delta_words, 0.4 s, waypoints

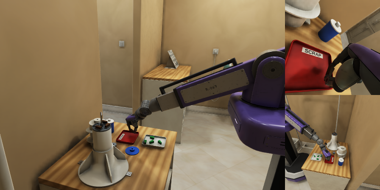R -54 544 983, 5 98 17, -74 -8 67, 6, tips 15 29 122, 15 67 123, 7 33 73, -8 29 66, -17 31 58. Camera 584, 1 30 95, 100 -2 0

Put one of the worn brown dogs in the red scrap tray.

R left 2 down 9 close 6t501505499i501495499m500500500r500500499l501500501
